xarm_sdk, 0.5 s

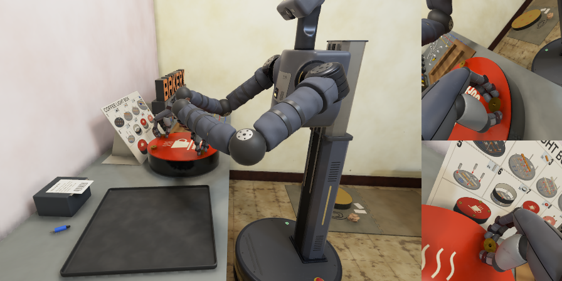R 611 -175 99, 2 0 -100, 92 -40 2, 22, tips 18 27 125, 24 63 125, 6 65 126, -10 42 56, -22 41 52. L 438 27 100, -1 -1 -100, 52 85 -1, 22, tips 14 -27 124, 24 -65 125, 6 -63 124, -10 -42 56, -22 -41 51. Base. Camera 481 927 504, -8 -92 -37, -100 9 0
right.set_servo_cartesian([611.5, -174.8, 99.3, 179.0, -0.3, 66.3])
right.set_gripper_position(191)
right.move_thumb(17.7, 27.1, 125.0)
right.move_index(23.7, 62.7, 124.7)
right.move_middle(6.4, 64.6, 125.8)
right.move_ring(-9.9, 42.0, 56.1)
right.move_little(-22.1, 40.9, 51.6)
left.set_servo_cartesian([437.9, 27.3, 99.6, -179.2, -0.1, 148.8])
left.set_gripper_position(199)
left.move_thumb(13.9, -26.9, 124.3)
left.move_index(23.8, -65.2, 125.4)
left.move_middle(6.0, -63.4, 123.8)
left.move_ring(-10.0, -42.0, 56.0)
left.move_little(-22.2, -40.9, 51.3)
base.move(0.0, 0.0, 0.0)

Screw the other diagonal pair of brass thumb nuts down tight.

right.set_servo_cartesian([609.5, -174.8, 98.7, 179.1, -0.1, 124.4])
right.set_gripper_position(244)
right.move_thumb(16.7, 25.1, 124.0)
right.move_index(23.6, 66.8, 124.6)
right.move_middle(6.4, 68.6, 124.8)
right.move_ring(-9.9, 41.6, 57.2)
right.move_little(-21.8, 40.7, 52.0)
left.set_servo_cartesian([437.5, 28.2, 99.7, -179.1, -0.2, 201.6])
left.set_gripper_position(243)
left.move_thumb(13.9, -24.9, 124.3)
left.move_index(23.8, -68.8, 125.5)
left.move_middle(6.0, -67.1, 124.4)
left.move_ring(-9.9, -40.6, 58.1)
left.move_little(-21.3, -40.7, 53.5)
